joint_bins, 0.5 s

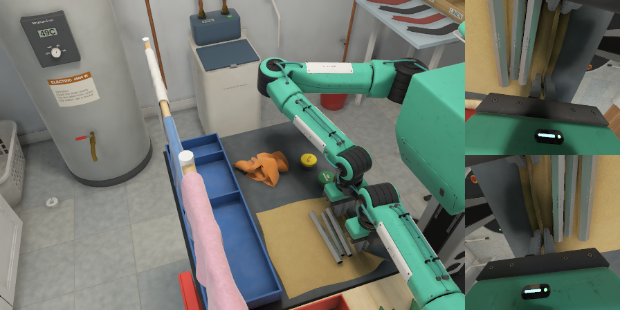R joints 94 22 -97 126 90 -83 15, 378 -19 14, -1 -1 -100, 100 0 -1, 7. L joints 89 37 -94 133 87 -87 6, 381 102 14, -1 -1 -100, -100 1 1, 8. Torso joints 487. Base. Camera 831 517 923, -17 -68 -71, -95 29 -5

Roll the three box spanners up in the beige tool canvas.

126 133 141 105 168 120 99 15 131 129 139 105 169 120 102 16 128 128 128 128
